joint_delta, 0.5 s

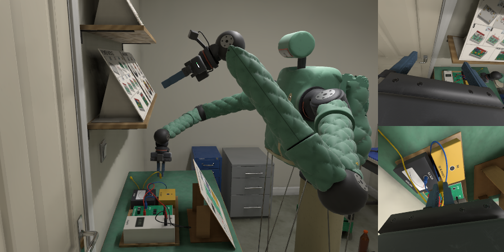R joints 55 58 -71 111 74 -71 -21, 703 -271 169, 9 25 -96, -94 33 0, 12. L joints 60 53 -19 118 -112 83 23, 767 338 723, 78 -37 -50, -40 -91 4, 110. Torso joints 848. Base. Camera 957 1260 793, -25 -94 -22, -97 26 0

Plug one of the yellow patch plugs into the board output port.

R418449533531431693608489 L502500500499500501500500 T499 B500500500
